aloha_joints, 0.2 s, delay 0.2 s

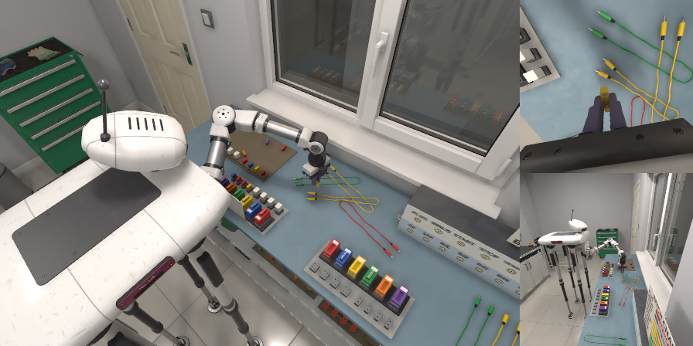R joints -37 111 96 109 72 78 -149, 690 -141 142, 0 0 -100, 99 -16 0, 11. Torso joints 592. Base. Camera 6 -587 1127, 43 51 -75, 67 -73 -10
[-0.653, 1.941, 1.673, 1.902, 1.248, 1.362, -2.602, 0.10, 0.592, 0.000, 0.000, 0.000]

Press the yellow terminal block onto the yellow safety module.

[-0.413, 1.923, 1.646, 1.953, 1.267, 1.371, -2.410, 0.00, 0.592, 0.000, 0.000, 0.000]
